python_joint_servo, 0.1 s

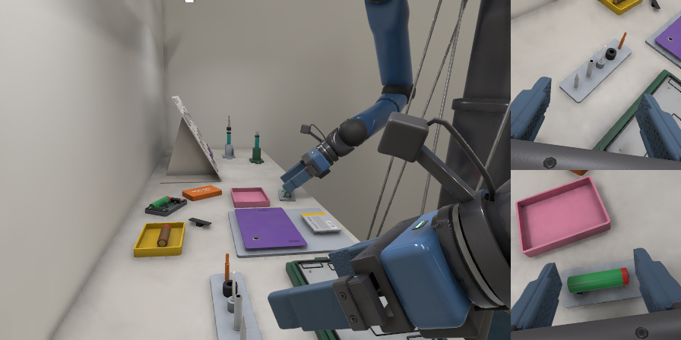R joints -26 -46 122 132 49 71, 293 -251 40, 70 -28 -65, -38 -93 0, 75. L joints 31 13 85 56 -99 93, 531 278 110, 36 -74 -57, -90 -44 0, 88. Torso joints 713. Base. Camera 680 489 277, -35 -90 -24, -93 36 3
right.servo_j([-0.447, -0.806, 2.131, 2.311, 0.859, 1.246])
right.gripper.move(0.075)
left.servo_j([0.549, 0.222, 1.485, 0.976, -1.729, 1.631])
left.gripper.move(0.088)
torso.move(0.713)
base.move(0.000, 0.000, 0.000)

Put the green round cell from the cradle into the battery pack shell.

right.servo_j([-0.461, -0.803, 2.119, 2.301, 0.861, 1.267])
left.servo_j([0.550, 0.221, 1.485, 0.977, -1.730, 1.630])
